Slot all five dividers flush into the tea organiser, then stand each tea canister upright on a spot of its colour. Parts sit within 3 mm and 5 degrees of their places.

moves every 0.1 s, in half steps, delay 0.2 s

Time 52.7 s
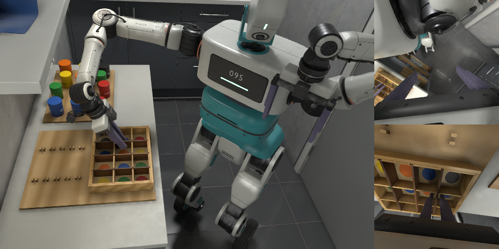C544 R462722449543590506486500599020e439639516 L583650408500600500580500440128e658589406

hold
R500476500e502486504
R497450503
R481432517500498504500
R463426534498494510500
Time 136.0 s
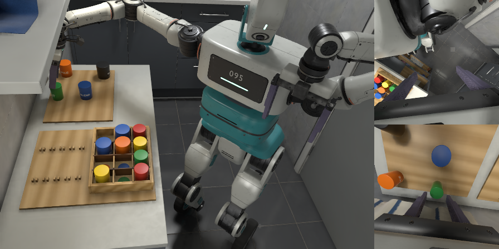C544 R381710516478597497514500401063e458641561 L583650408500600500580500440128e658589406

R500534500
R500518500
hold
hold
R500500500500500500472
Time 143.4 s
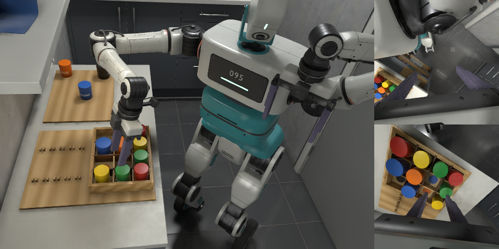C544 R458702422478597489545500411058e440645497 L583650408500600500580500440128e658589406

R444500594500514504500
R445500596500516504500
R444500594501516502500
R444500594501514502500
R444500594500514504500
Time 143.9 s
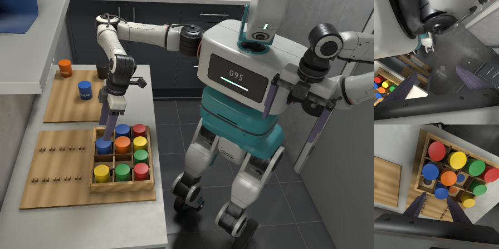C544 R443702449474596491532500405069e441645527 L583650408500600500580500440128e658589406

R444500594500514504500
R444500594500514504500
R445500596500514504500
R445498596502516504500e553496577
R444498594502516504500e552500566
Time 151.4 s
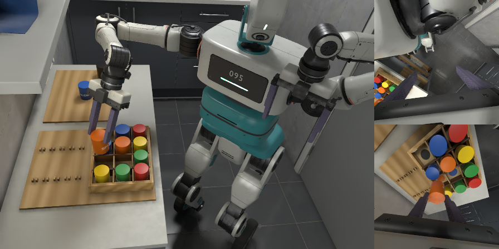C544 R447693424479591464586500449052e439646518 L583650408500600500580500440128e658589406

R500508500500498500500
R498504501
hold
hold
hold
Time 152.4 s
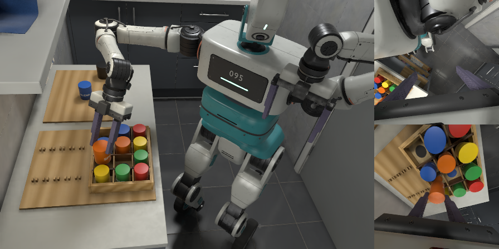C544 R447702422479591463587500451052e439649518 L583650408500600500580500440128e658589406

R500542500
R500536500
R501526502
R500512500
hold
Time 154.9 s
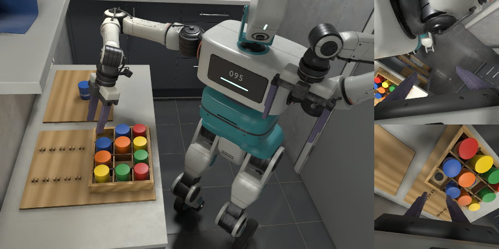C544 R434702456475596485551500414068e446646543 L583650408500600500580500440128e658590406

R463500598506544489500
R465502597503544488500
R465502597503544488500
R464500595501544488500e533496544
R464500595501544488500e536498541
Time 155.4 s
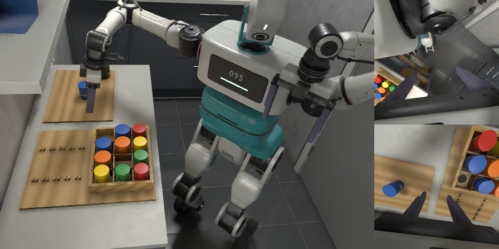C544 R424703484483599497511499401068e456642559 L583650408500600500580500440128e658590406

R466500595499544489500e534498535
R465502593499542489500
R467506587498540490500
R470510579498538490500
R477516561498528492500
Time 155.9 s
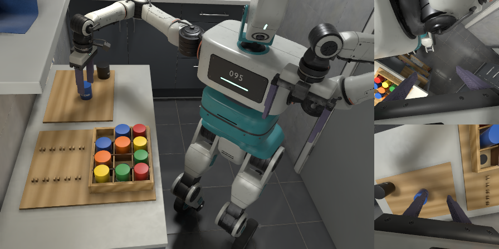C544 R414703510495600501469500405068e466642568 L583650408500600500580500440128e658590406

R485522540498518496500
R493520519500510500500
R498514505
R499510498
hold
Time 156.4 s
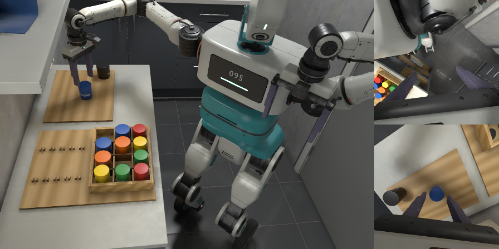C544 R410708522500600500451500413068e468641570 L583650408500600500580500440128e658589406

R500502500
hold
hold
R500520500
R500540500
R500542500
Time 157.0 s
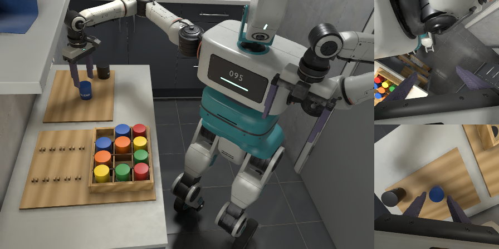C544 R410709522500600500451500413068e468641570 L583650408500600500580500440128e658589406

R500532500e497508499
R500518500
hold
hold
R500500500500500500473
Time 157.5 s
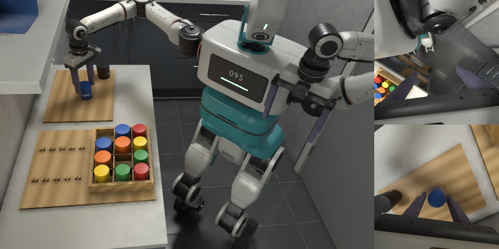C544 R410718522500600500451500413068e467642570 L583650408500600500580500440128e658589406

hold
hold
hold
hold
hold
hold
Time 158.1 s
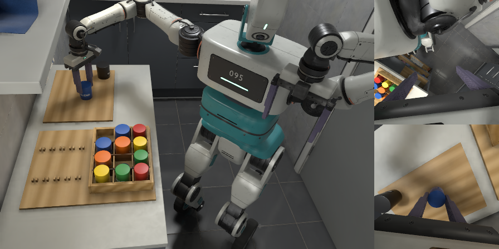C544 R410718522500600500451500413053e467642570 L583650408500600500580500440128e658589406

hold
R504476500
R510450498
R519426489
R529414478
R538418458
R545432440499502498500
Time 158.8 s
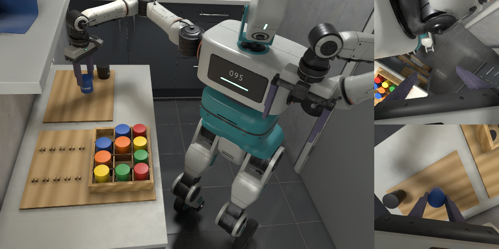C544 R414703519499600500451500413053e469641571 L583650408500600500580500440128e658589406

R549454425499504498500
R549472414
R548486408499504498500
R548496408499504498500
R547500406499504498500
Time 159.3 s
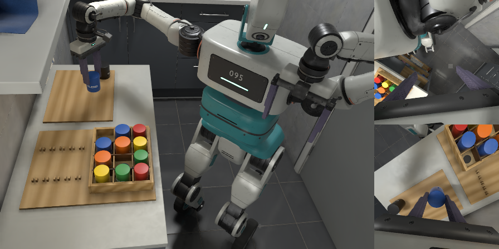C544 R427691498500600500448500414053e460641563 L583650408500600500580500440128e658589406

R547500406500504500500
R549500405500504500500
R549500405
R547500406497504499500e459504415 Le498500501
R547500406e467500409
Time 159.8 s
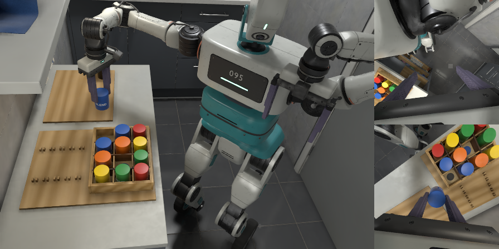C544 R441691472500600501446501416053e446644543 L583650408500600500580500440128e658589406

R547498406500504500500e468502405
R547500406500504500500e475502402
R547500406e484502402
R547502406497504499500e492500400
R545504411e500488408 Le501500502
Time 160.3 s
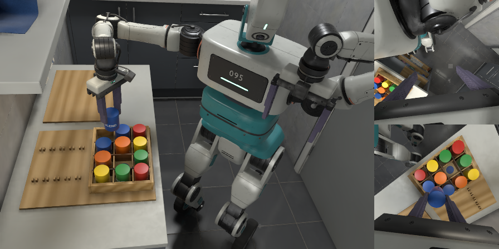C544 R454691445500600501443501418053e439645515 L583650408500600500580500440128e658589406

R542508419498502501500e506482421
R532516439498502501500e507492442
R519522460
R509520481
R502516495
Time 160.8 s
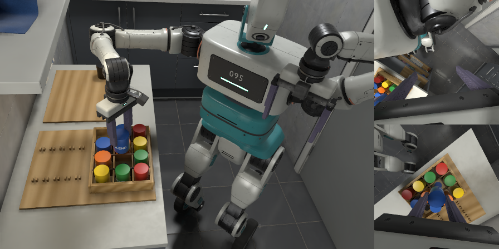C544 R464695426500600500440500420053e440643495 L583650408500600500580500440128e658589407

R500510500
hold
hold
hold
R500520500
R500540500
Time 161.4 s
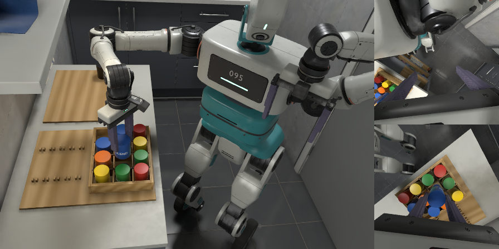C544 R464697425500600500440500420053e440644495 L583650408500600500580500440128e658589407

R500548500
R500548500
R500546500
R500544500
R500538500
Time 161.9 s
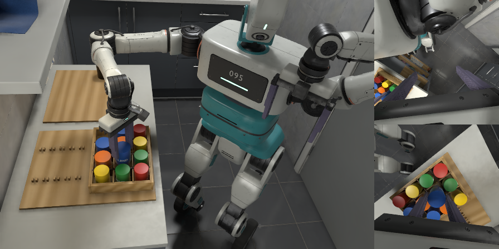C544 R464708425500600500440500420053e440649496 L583650408500600500580500440128e658589407

R500528500
R500514500
hold
hold
R500500500500500500511
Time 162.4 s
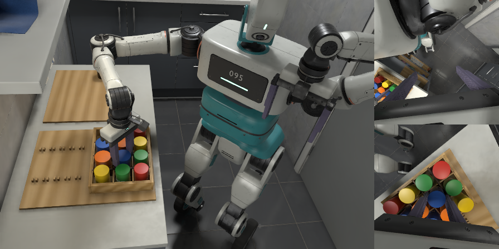C544 R464716425500600500440500420053e440652496 L583650408500600500580500440128e658589407

hold
hold
hold
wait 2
R500476500
R498452505
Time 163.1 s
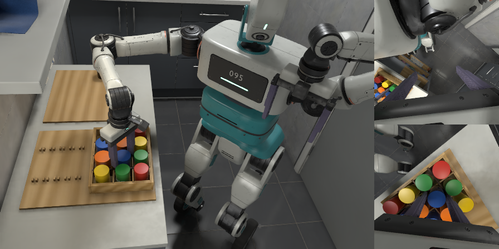C544 R464716425500600500440500420064e440652496 L583650408500600500580500440128e658589407

R490442531
R481448564500502500511
R473466585
R470486597
R468498603
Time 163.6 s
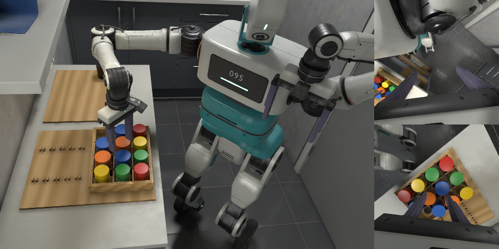C544 R460703438500600499440499420064e439647509 L583650408500600500580500440128e658589406

R468500603
R470500602
R470502602
R467500601
R467500601
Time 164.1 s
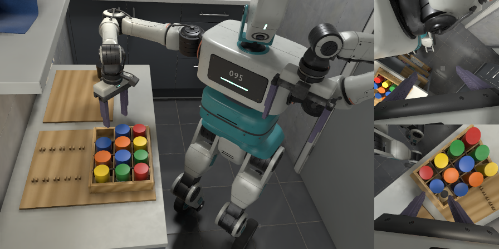C544 R451703466500600499440499420075e445645541 L583650408500600500580500440128e658589406

R468500603
R468500603e567490584
R470500602e572494575
R469500600e572500566
R468500603
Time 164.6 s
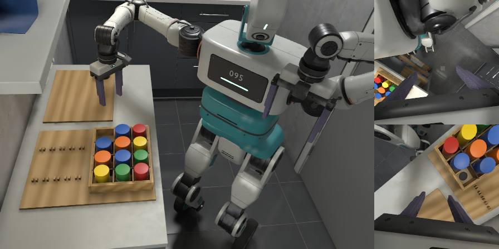C544 R442703495500600499440499420075e464642567 L583650408500600500580500440128e658589406

R468500603
R468500603
R467500601
R467500601e548502522
R468500603e541504517
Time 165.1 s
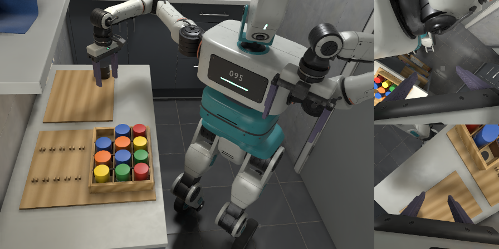C544 R433703523500600499440499420075e483641580 L583650408500600500580500440128e658589407

R468500603e534500513
R469502600e529498511
R470506597e518496505
R470510588e511502504
R478516567 Le500500496
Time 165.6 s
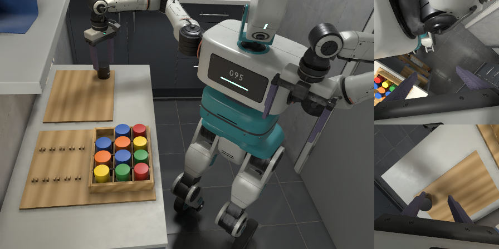C544 R425704551500600499440499420075e493641583 L583650408500600500580500441128e658589406

R487522543
R494520520
R498512505
R500508500
R500506500
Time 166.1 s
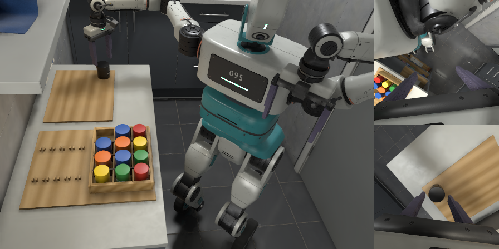C544 R421708562500600500440500420075e494643584 L583650408500600500580500440128e658589406

hold
hold
hold
R499520498
R501538497
R501540497
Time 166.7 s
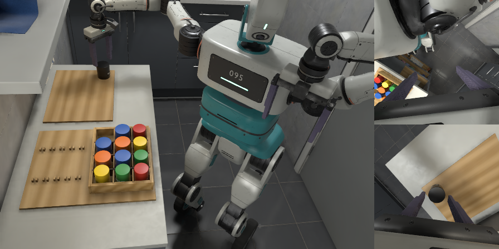C544 R421709562500600500440500420075e494643584 L583650408500600500580500440128e658589406

R500534500
R500520500
hold
hold
R500498500500500500473
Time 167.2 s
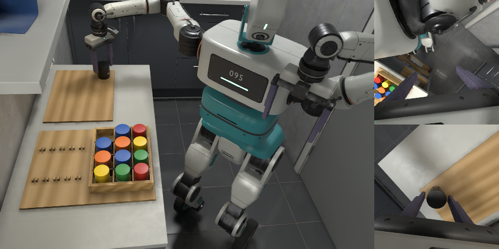C544 R422718562500600500440500420075e493644584 L583650408500600500580500440128e658589406

hold
hold
hold
hold
hold
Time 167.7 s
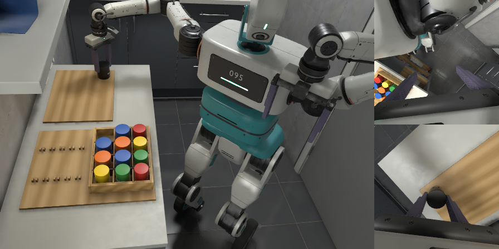C544 R422718562500600500440500420058e493644584 L583650408500600500580500440128e658589406

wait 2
R500478500
R501450497
R504426485e495488498
R506412471e492490497
R510416449e487488495
R514430430e481474491
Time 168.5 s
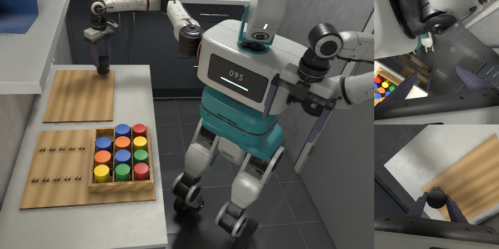C544 R422705560500600500440500420058e493641584 L583650408500600500580500440128e658589406

R517452413e474466487
R521472402
R522488398
R521498396
R521500396
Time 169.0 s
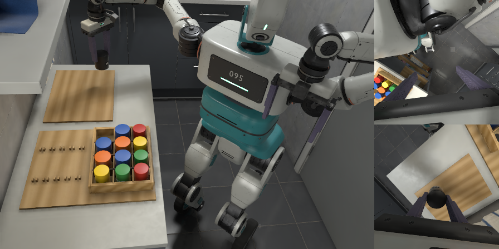C544 R427691537499600501440500420058e486636580 L583650408500600500580500441128e658590406

R521500396
R522500398
R519500397
R519500397
R521500396
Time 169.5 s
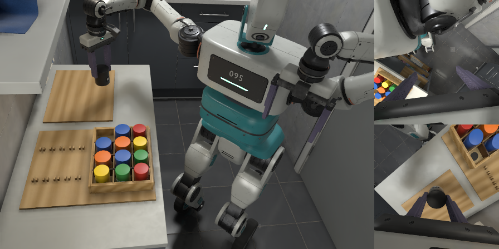C544 R432691508500600500440500420058e468637570 L583650408500600500580500440128e658590406

R522500398
R522500398
R521500396
R520502399e443524403
R520504403e457518405
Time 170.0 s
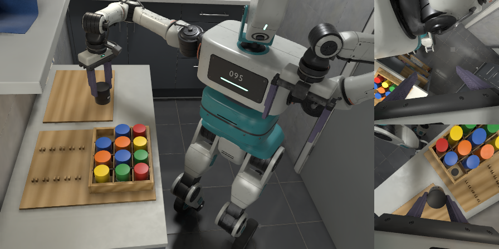C544 R438691480500600500440500420058e449645548 L583650408500600500580500440128e658590406

R518508410e468512416
R513518432e481514434
R508522455e490510458
R504520480e497506484
R500514496
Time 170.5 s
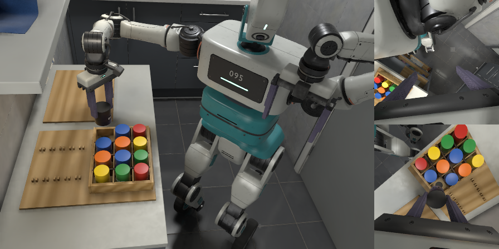C544 R443694456500600501440500420058e441649527 L583650408500600500580500440128e658590406

R500508500
R501504502
hold
R500500500
hold
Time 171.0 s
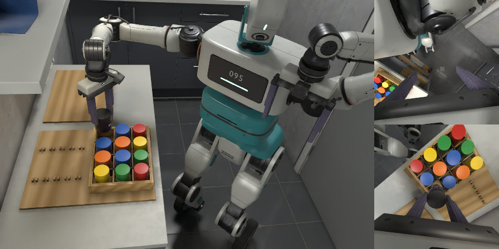C544 R443697455500600500440500420058e441649527 L583650408500600500580500440128e658590406

hold
R502520499
R502540499
R500548500
R500546500
R500546500
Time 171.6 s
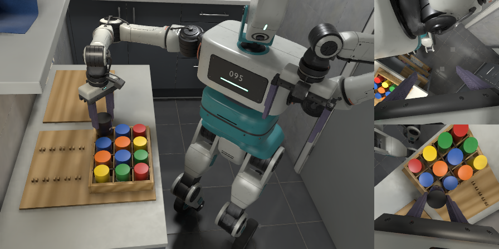C544 R443704455500600500440500420058e441651528 L583650408500600500580500440128e658590406

R501544502
R501538502
R500528500
R499514498
hold
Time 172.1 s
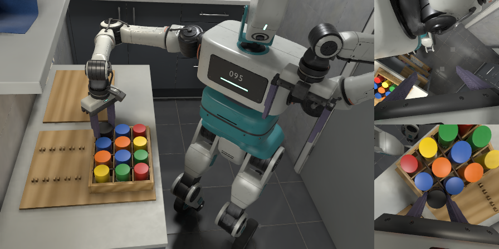C544 R443715455500600500440500420058e442654530 L583650408500600500580500440128e658590406

hold
R500500500500500500511
hold
hold
hold
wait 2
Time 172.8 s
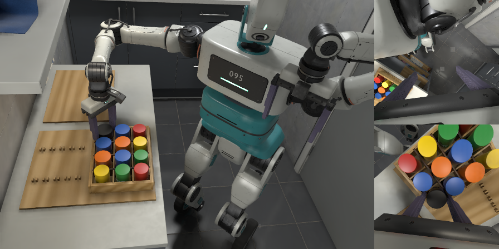C544 R443716455500600500440500420069e442654530 L583650408500600500580500440128e658590406

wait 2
R500480500
R502458499
R505436496
R510422489502500499510
R527426472
R545438455
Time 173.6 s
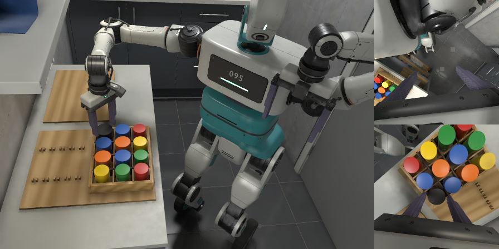C544 R444705454500600500440500420069e441651527 L583650408500600500580500440128e658590406

R553446447e489470432
R552452450e492452440
R544460456e497454451 Le501498497
R534470465e501466458
R522480477e502472475
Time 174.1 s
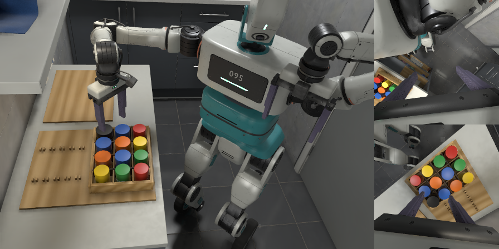C544 R456688442500600501440500420079e439643509 L583650408500600500580500440128e658589406

R514488487
R508494494
hold
hold
hold
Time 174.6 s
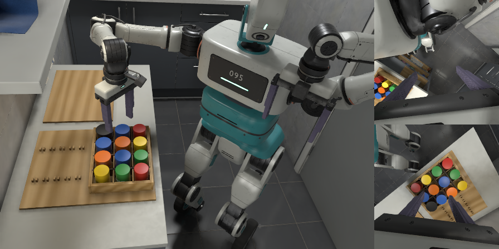C544 R461684437500600501440501420079e439639505 L583650408500600500580500440128e658590406

hold
hold
hold
hold
hold
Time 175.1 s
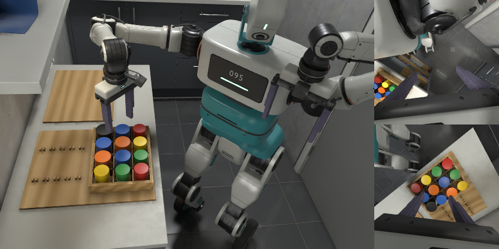C544 R461684437500600501440501420079e439639505 L583650408500600500580500440128e658590406

hold
hold
hold
hold
hold
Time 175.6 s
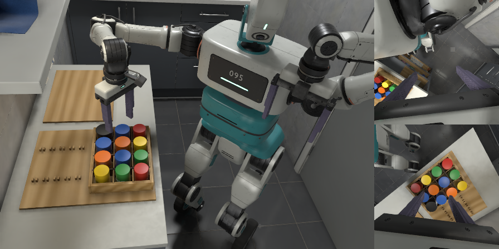C544 R461684437500600501440500420079e439639505 L583650408500600500580500440128e658590406

done
